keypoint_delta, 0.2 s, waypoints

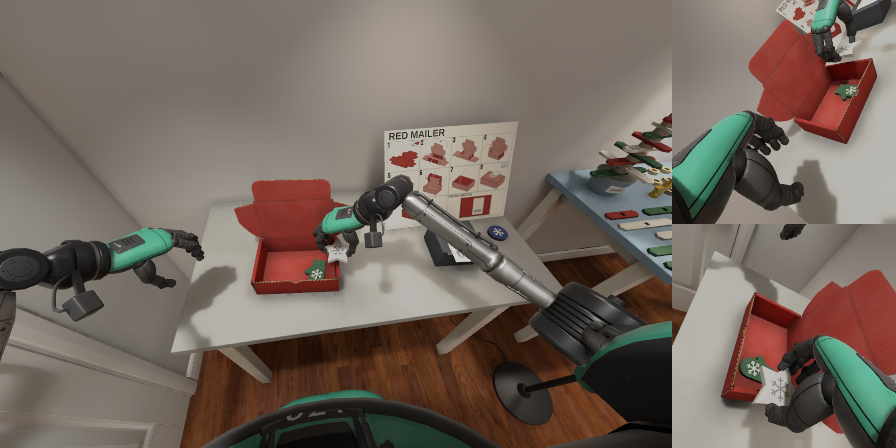R 5 490 348, 0 100 -2, -96 1 27, 46, tips 15 17 124, 22 76 126, 3 80 125, -13 71 122, -27 73 109. L -309 433 260, 10 98 15, -53 18 -83, 53, tips 15 -13 124, 21 -81 125, 4 -81 125, -13 -81 122, -27 -83 109. Base. Head -8 46. Camera 606, 0 75 66, 100 -1 0

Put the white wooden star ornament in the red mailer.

R445518501487501511513500494t502517497i499488498m501495499r500500500l500500500 L500500500497501496502499504t500500500i500500500m500500500r500500500l500500500
